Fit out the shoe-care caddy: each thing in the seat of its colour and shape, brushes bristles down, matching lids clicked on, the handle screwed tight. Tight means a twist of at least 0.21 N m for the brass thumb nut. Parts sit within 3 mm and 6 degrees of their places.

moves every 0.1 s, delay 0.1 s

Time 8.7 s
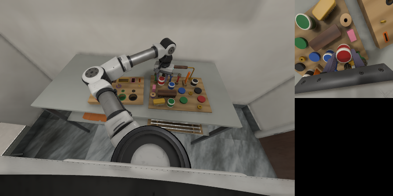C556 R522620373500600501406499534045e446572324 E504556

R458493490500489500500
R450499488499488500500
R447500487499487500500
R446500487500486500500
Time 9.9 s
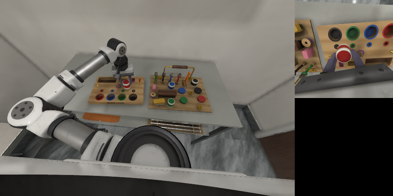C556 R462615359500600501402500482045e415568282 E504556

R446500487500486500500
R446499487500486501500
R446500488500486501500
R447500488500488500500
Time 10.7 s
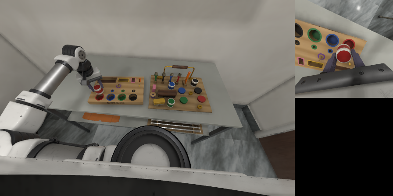C556 R420617349500600501413501451045e410569259 E504556

R496519499
R500510500
R501505500
hold
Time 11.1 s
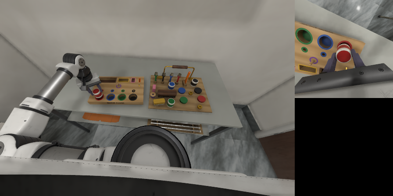C556 R417625348500600501413500451045e410573257 E504556

hold
hold
R499500500
R499503500
R499505500500500501500
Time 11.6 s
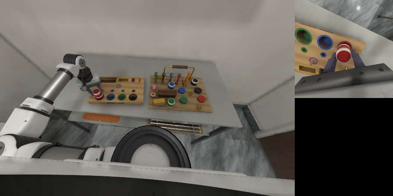C556 R417625348500600501413500451045e409573257 E504556

R498506500
R498505500
R499506500
R500506500
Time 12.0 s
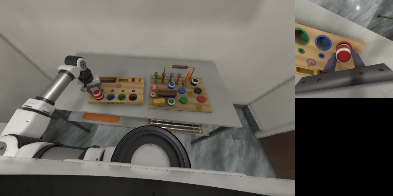C556 R416628348499600501413500451045e409574257 E504556

R500506500
R500505500
R500505500
R500506500
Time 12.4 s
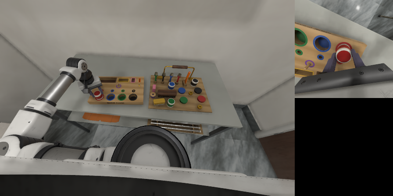C556 R416630348499600501413500451045e410575257 E504556

R500506500
R500506500
R500506500
R500506500e500505500
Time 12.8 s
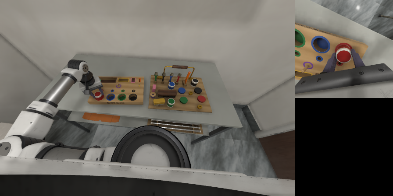C556 R416633348499600501413500451045e410577257 E504556

R500505500e501506501
R500505500
R500503500
hold
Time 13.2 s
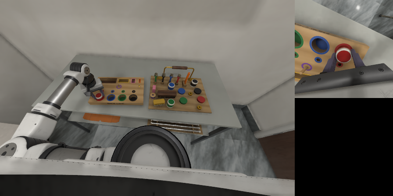C556 R415644343499600501413500450045e410587252 E504556

hold
hold
R500501500500500500510
R500501500500500500509
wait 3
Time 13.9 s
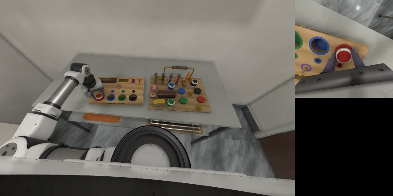C556 R415644343499600501413499450047e410588252 E504556

hold
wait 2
R500490500
R500479500
R502465501
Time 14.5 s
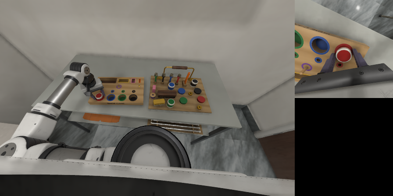C556 R415642343499600501413499450054e410587252 E504556

R507458502499500500507
R516459503
R525468505500500500500
R536481507500502500500
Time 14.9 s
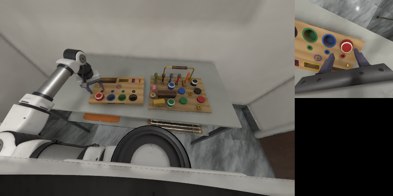C556 R420626344499600500413499450061e410579254 E504556

R545491509500503500500
R552499510500505500500
R555502511500505500500
R556504511500506499500e506504530
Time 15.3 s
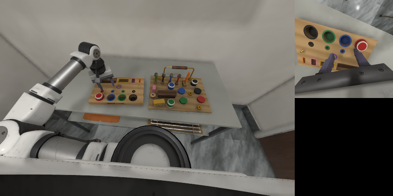C556 R438623348498600501411499455061e411576260 E504556

R556504511500506499500e508504533
R556504511500506499500e510503535
R556504512500505500500
R556504511500505500500
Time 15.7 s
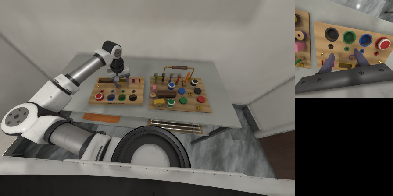C556 R461624352499600501408499462061e414576274 E504556

R555504511500506499500
R555504511500506499500
R555504511500506500500
R555504512500505500500
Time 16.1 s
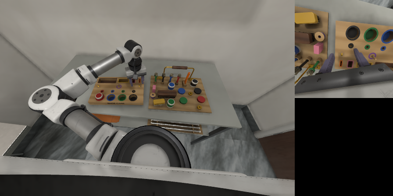C556 R484626357499600501405499469061e421576290 E504556

R555503512500505499500
R555503512500505499500
R556504511500506500500
R556504511501506500500
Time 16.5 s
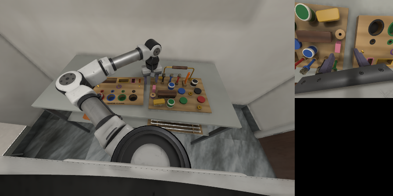C556 R507627362500600500403500476061e432575306 E504556

R555504511501505500500e538504533
R554504512500503499500
R554505512
R548507510
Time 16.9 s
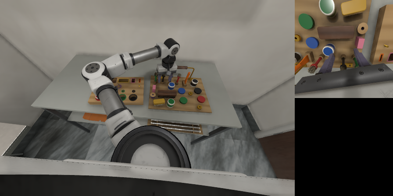C556 R529629367500600500402500482061e448576321 E504556

R539510508501500500500
R522514505
R509515502
R501511500
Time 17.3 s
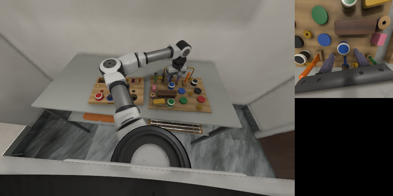C556 R543633370500600501402500482061e462577329 E504556

hold
R500501500
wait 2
R500506500
R500512499
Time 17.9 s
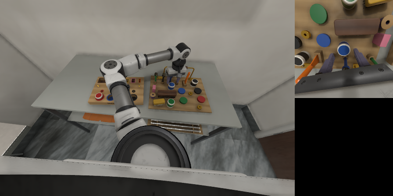C556 R543635370500600501402500482061e462578329 E504556

R500518499
R500519500
R500516500
R500511500
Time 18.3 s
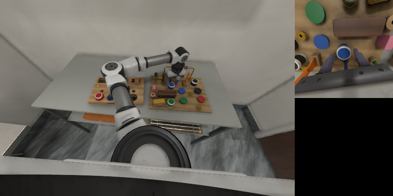C556 R543641370500600501402500482061e462581329 E504556

R500506500500501500500
hold
hold
hold
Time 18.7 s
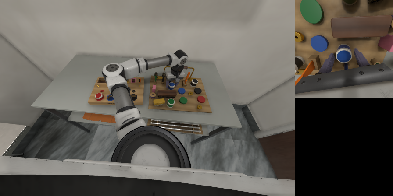C556 R543645370500600501401500483061e462583329 E504556

R500500500500500500480
hold
hold
hold
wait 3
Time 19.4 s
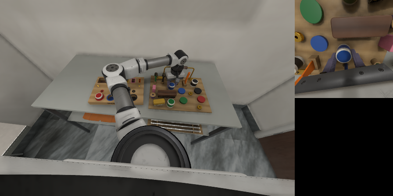C556 R543645370500600501401500483045e462583329 E504556

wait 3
R499489500
R496478499
R488470497
R479468495
R466471492500499500500
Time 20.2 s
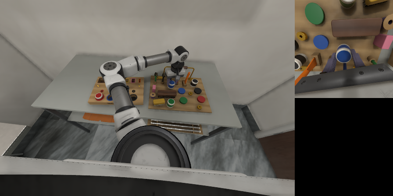C556 R541638369500600501401500483045e460579328 E504556

R456476489e462493477
R448484487499498500500
R444490487
R442494486499498500500
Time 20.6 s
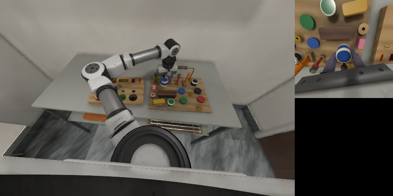C556 R524628365500600501402501481045e446576319 E504556

R442496485500498500500
R442498485
R442499486500498501500
R441499486
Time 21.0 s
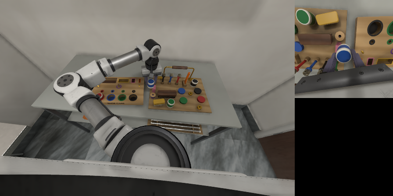C556 R501626359500600501402501479045e429576303 E504556

R442499486499498500500
R442499486499498500500
R442499486500498500500
R441500486500498501500e483506457
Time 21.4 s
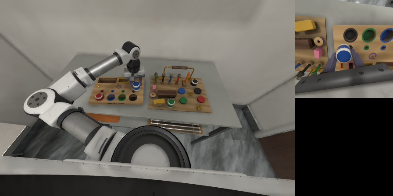C556 R477626353500600500403500476045e418576284 E504556

R441501486
R442503487500499501500
R443505487
R449510488500499500500
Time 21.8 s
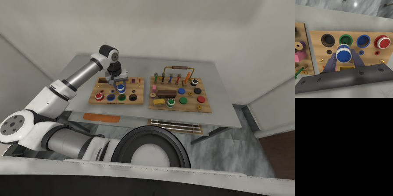C556 R453627347500600500403500475045e412578267 E504556

R458515490
R474518494
R488517497
R498511499
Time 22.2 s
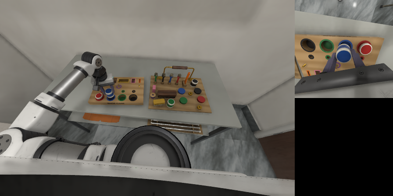C556 R435632343500600500404500474045e410582256 E504556

hold
hold
R500500500
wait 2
R500501500
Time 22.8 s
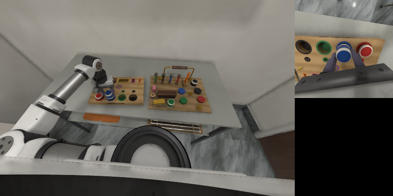C556 R435635343499600500404500474045e410583255 E504556

R500503500
R500505501
R500506501
R500506500
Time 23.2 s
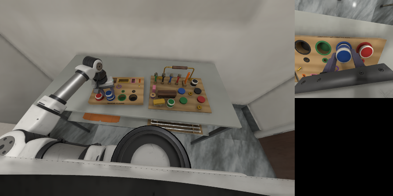C556 R435637343499600500404500474045e410583256 E504556

R500506500501500500500
R500505500
R500505500
R500506500
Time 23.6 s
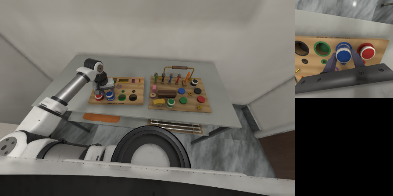C556 R435639343499600501404500474045e410585255 E504556

R500506500
R500506500
R500506500
R500506500
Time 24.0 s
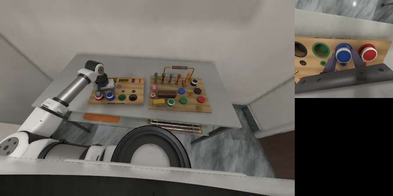C556 R434642343499600501404500474045e410586255 E504556

R500505500
R500505500
hold
hold
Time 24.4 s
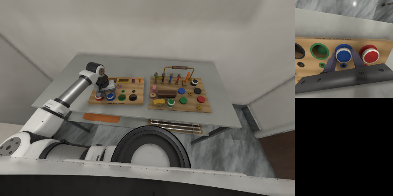C556 R434644343499600501404500474045e410587255 E504556

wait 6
R500500499500500500510
R500500499500500500509
hold
hold
hold
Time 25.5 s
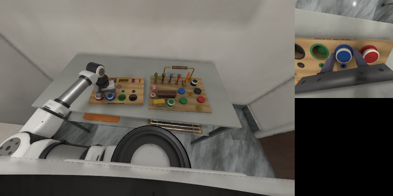C556 R434644343499600501404500474054e410587255 E504556

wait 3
R500490500
R501478500
R504463501
R509456501499500500507
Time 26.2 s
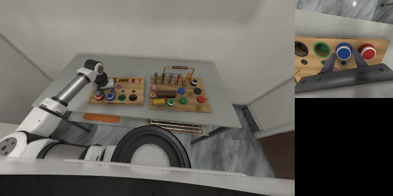C556 R435638343499600501404500474054e410585255 E504556

R518459502
R529469502500499500500
R543483502500497500500
R553493501500494500500
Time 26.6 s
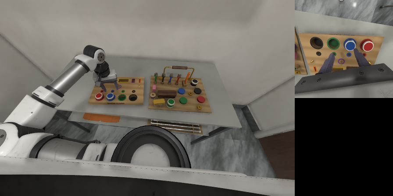C556 R444623344499600501404499473061e410576259 E504556

R558500500500493500500
R559503499500493500500
R560504498499493499500e509500534
R560504497499492499500e512499537
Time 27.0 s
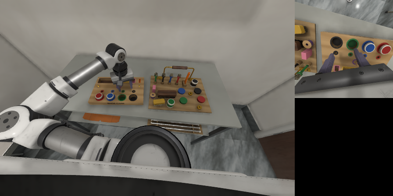C556 R467623344499600501407499464061e413574270 E504556

R560503495500492499500e515498538
R559503494500492500500e518497540
R559503492500493500500
R559503491500493499500
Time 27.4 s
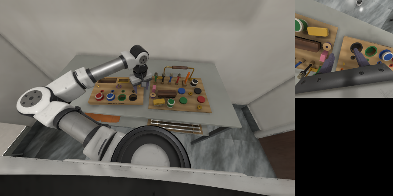C556 R492624342499600501411499454061e419573286 E504556

R559504490500492499500
R559505489500492499500
R558507488500494500500
R556509487500496500500
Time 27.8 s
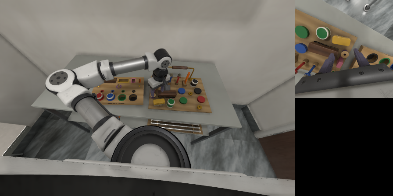C556 R516626338500600501417500445061e430570303 E504556

R550512487
R542516488
R527518493
R512517497
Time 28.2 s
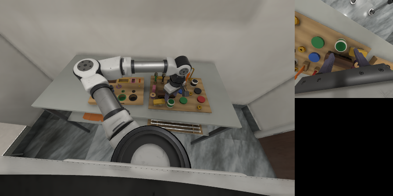C556 R536632333499600501418500443061e445570318 E504556

R502511500
hold
R500501500
hold
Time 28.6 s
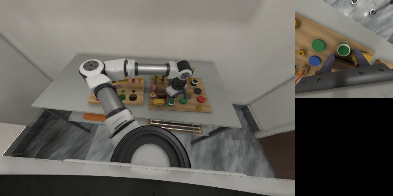C556 R537635333500600501418500443061e448573320 E504556

hold
R500500500
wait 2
R500506500
R500512500500499499500
R500518500
R500518500
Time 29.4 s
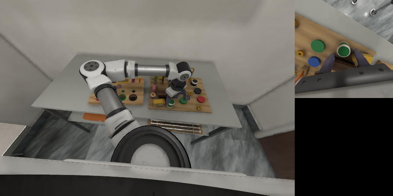C556 R537638333500600501418501442061e447574320 E504556

R500516500
R500511500
R500506500
hold
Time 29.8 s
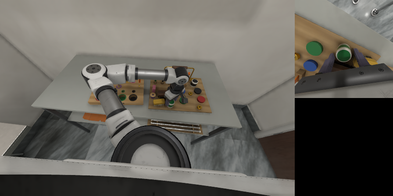C556 R537644333501600501419501442061e447577320 E504556

hold
hold
R500500500500500500480
hold
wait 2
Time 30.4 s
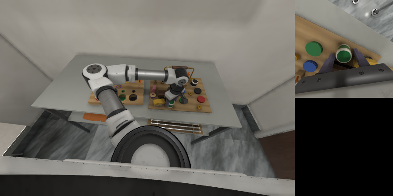C556 R537645333501600501419501442054e447577320 E504556

hold
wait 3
R500490500
R499479500e498492498
R499464501e500484498
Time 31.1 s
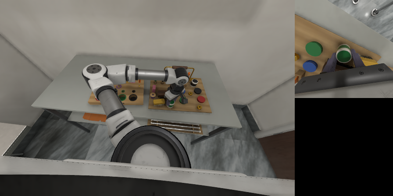C556 R537644333501600501419501442045e447577320 E504556

R497456501e497481496
R489456505
R478466508
R464480512500503500500
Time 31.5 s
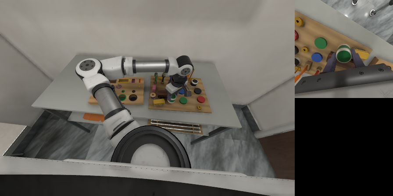C556 R535628334501600501418501442045e445570318 E504556

R453492514500506501500
R446501514500508500500
R445504514500509500500
R444505512500509500500
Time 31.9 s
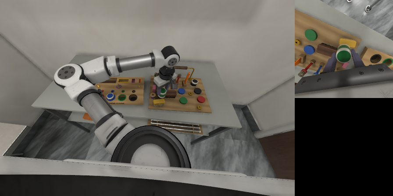C556 R518623339501600501415501448045e433570306 E504556

R444505511500509501500
R444505509500509501500
R444506507500509501500
R443506504500509500500
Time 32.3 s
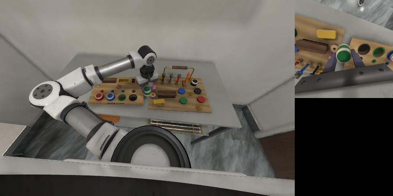C556 R495625343500600500409501459045e421573290 E504556

R443506503500509500500
R443505501500508500500
R445506499500507501500e489509466
R450509498
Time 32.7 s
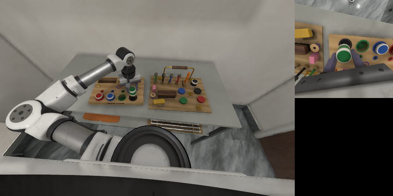C556 R471628344501600500404501471045e414577274 E504556

R459513497
R475515498
R490514499
R498509500
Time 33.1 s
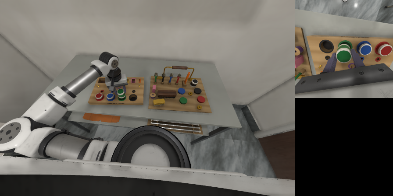C556 R454632343500600500404500474045e411581263 E504556

hold
R500501500
hold
hold
